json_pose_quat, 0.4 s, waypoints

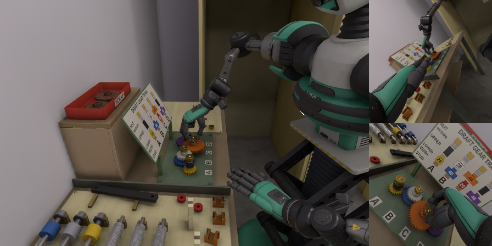R 412 -239 74, 1 0 -100, 100 -5 1, 18, tips 15 30 124, 25 64 125, 6 63 124, -10 41 63, -21 39 57. L 318 108 50, 15 -44 -88, -31 83 -47, 30, tips 55 -104 74, 27 -144 97, 4 -153 102, -17 -145 98, -40 -122 85. Base. Camera 578 510 547, -15 -87 -47, -98 19 -3
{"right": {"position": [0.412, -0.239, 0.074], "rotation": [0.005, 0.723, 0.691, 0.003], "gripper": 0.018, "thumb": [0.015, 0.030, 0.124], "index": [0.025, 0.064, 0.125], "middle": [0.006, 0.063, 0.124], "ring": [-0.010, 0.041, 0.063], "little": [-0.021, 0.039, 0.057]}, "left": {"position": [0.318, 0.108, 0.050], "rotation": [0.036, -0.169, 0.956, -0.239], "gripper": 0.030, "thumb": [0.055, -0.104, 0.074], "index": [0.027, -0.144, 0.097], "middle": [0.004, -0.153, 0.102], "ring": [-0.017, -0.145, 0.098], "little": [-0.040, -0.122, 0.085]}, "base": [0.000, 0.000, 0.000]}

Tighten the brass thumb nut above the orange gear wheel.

{"right": {"position": [0.413, -0.239, 0.074], "rotation": [0.004, 0.879, 0.476, 0.002], "gripper": 0.003, "thumb": [0.018, 0.052, 0.116], "index": [0.022, 0.051, 0.121], "middle": [0.005, 0.054, 0.121], "ring": [-0.010, 0.040, 0.059], "little": [-0.021, 0.039, 0.053]}, "left": {"rotation": [0.038, -0.173, 0.955, -0.238], "thumb": [0.056, -0.104, 0.074], "index": [0.027, -0.143, 0.097]}, "base": [0.000, -0.001, 0.000]}
